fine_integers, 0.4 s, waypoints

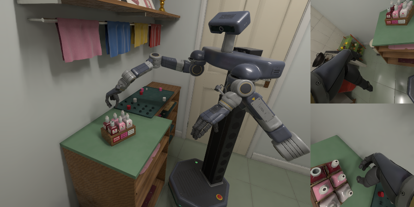R 675 -185 191, 0 0 -100, 87 -49 1, 25, tips 15 27 124, 24 66 125, 7 67 125, -10 40 65, -21 39 59. L 293 294 264, 0 0 -100, -100 0 0, 96, tips 15 12 123, 21 -106 124, 4 -106 125, -13 -107 122, -28 -104 102. Base. Camera 677 765 678, -26 -85 -45, -96 28 4
67520,-18543,19128,27106,15788,36,2511,1481,2651,12419,2357,6642,12522,667,6682,12534,-985,4007,6518,-2144,3909,5907,29275,29366,26424,22206,-22203,-2,9600,1509,1203,12308,2107,-10567,12423,400,-10621,12530,-1251,-10690,12154,-2811,-10438,10221,0,0,0

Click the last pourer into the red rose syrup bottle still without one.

62698,-27075,16580,27851,14570,-79,2503,1481,2662,12419,2362,6648,12520,670,6676,12535,-989,4022,6524,-2117,3919,5905,29298,29386,26414,22211,-22208,-5,9600,1509,1203,12308,2107,-10566,12423,400,-10620,12530,-1251,-10690,12154,-2811,-10438,10221,-3,-1,1
